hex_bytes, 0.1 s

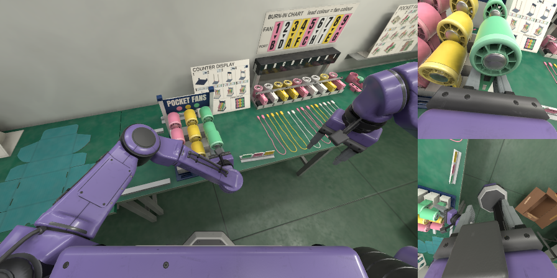R 330 389 235, 0 100 0, 71 0 -71, 64. L 27 627 398, -24 35 91, 97 0 26, 30. Base. Head 0 54. Camera 761, 0 81 58, 100 0 0

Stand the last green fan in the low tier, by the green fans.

8008008008008008005267B17FE81E800800800CA1800800800800800
